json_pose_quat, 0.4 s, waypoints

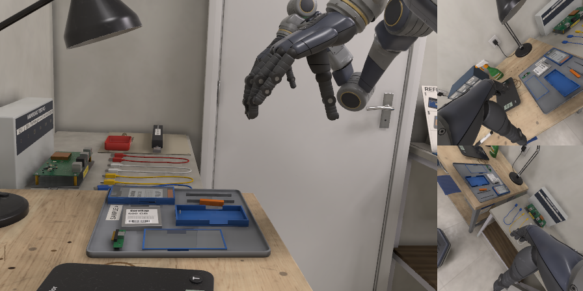R 367 -357 1124, -17 -7 -98, 91 38 -18, 96, tips 15 -12 123, 21 106 124, 4 106 125, -13 107 122, -28 104 102. L 472 244 1143, 0 0 -100, -100 0 0, 96, tips 15 12 123, 21 -106 124, 4 -106 125, -13 -107 122, -28 -104 102. Base. Camera 630 851 1224, -9 -97 -22, -99 8 6
{"right": {"position": [0.367, -0.357, 1.124], "rotation": [0.050, -0.551, -0.830, 0.075], "gripper": 0.096, "thumb": [0.015, -0.012, 0.123], "index": [0.021, 0.106, 0.124], "middle": [0.004, 0.106, 0.125], "ring": [-0.013, 0.107, 0.122], "little": [-0.028, 0.104, 0.102]}, "left": {"position": [0.472, 0.244, 1.143], "rotation": [0.001, 0.707, -0.707, -0.001], "gripper": 0.096, "thumb": [0.015, 0.012, 0.123], "index": [0.021, -0.106, 0.124], "middle": [0.004, -0.106, 0.125], "ring": [-0.013, -0.107, 0.122], "little": [-0.028, -0.104, 0.102]}, "base": [0.000, 0.000, 0.000]}

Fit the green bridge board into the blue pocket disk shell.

{"right": {"position": [0.367, -0.331, 1.084], "rotation": [0.004, -0.541, -0.841, 0.004]}, "left": {"position": [0.471, 0.245, 1.144], "rotation": [0.001, 0.707, -0.707, 0.000]}}
